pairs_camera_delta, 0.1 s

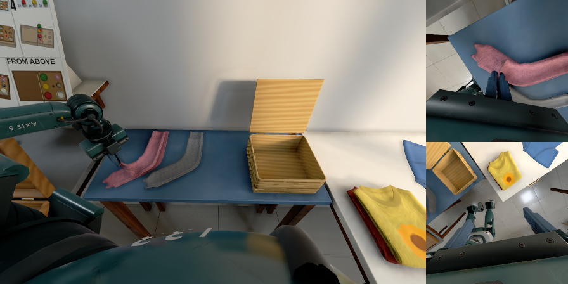R 417 -69 93, 0 70 72, 92 28 -27, 110. L -312 66 567, 0 70 72, 60 -57 55, 4. Base. Head 23 46. Camera 532, 0 -70 -72

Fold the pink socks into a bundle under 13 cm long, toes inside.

R: position x=+0 y=+0 z=+0 | L: position x=+28 y=-30 z=+1 rotation rx=+0.1 ry=-6.1 rz=-6.3 grip=-4 | base forward=+0 left=+0 turn_left=+0.0 | head pan=-0.1 tilt=+0.0
